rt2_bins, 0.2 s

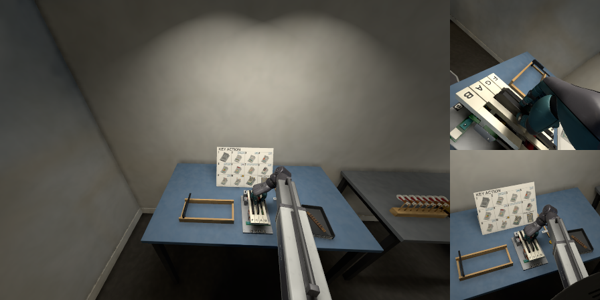R 619 -3 119, -5 5 -100, -10 99 6, 7, tips 16 37 122, 23 59 122, 6 57 123, -8 29 71, -16 29 62. Base. Camera 43 173 872, 83 2 -56, 3 -100 0

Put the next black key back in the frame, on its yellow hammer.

0 128 129 126 128 128 128 255 128 128 128 128 128 128 128 128 128 128 128 128 128 128 128 128 128 128
